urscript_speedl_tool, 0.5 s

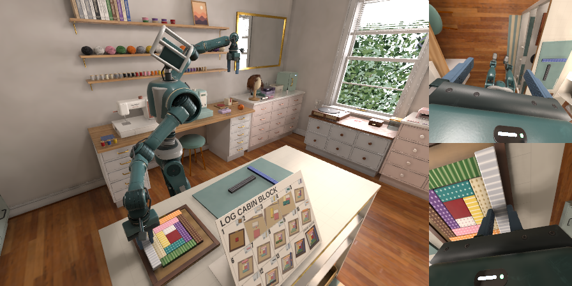R -255 653 482, 0 100 1, -79 0 -61, 29. L 130 170 1475, 0 100 0, 41 0 -91, 110. Base. Camera 1555, 0 45 89, 100 0 0

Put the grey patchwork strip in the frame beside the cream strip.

speedl(in_tool([-0.001, -0.004, 0.025, 0.00, 0.00, 0.00]), a=5) # right
rq_move(202) # right
speedl(in_tool([0.000, 0.000, 0.000, 0.00, 0.00, 0.00]), a=5) # left
rq_move(0) # left
set_base([0.000, 0.000, 0.000])
